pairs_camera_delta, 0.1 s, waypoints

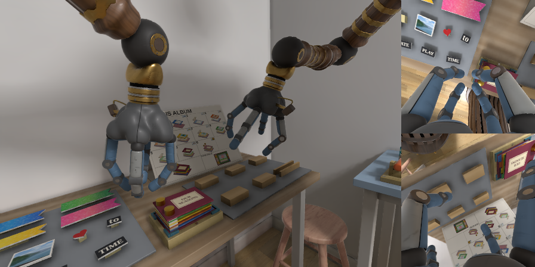R 156 27 611, -31 90 32, -80 -43 43, 105, tips 0 -63 179, 145 0 158, 0 62 179, -146 0 158. L -132 110 411, -12 96 27, -15 -28 95, 31, tips 0 25 178, 25 0 178, -1 -25 178, -26 0 179. Base. Camera 1125, -8 -98 -19

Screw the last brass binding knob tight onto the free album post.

R: position x=+0 y=+0 z=+0 rotation rx=+0.0 ry=+0.2 rz=-0.9 grip=-1 thumb thumb_x=+0 thumb_y=+0 thumb_z=+0 index index_x=+0 index_y=+0 index_z=-1 middle middle_x=+0 middle_y=+0 middle_z=+0 ring ring_x=+1 ring_y=+0 ring_z=+1 | L: position x=-24 y=-16 z=-6 rotation rx=+2.0 ry=-11.3 rz=-1.7 grip=-1 thumb thumb_x=+0 thumb_y=+0 thumb_z=+0 index index_x=+0 index_y=+0 index_z=+0 middle middle_x=+0 middle_y=+0 middle_z=+0 ring ring_x=+0 ring_y=+0 ring_z=-1 | base forward=+0 left=+0 turn_left=+0.0
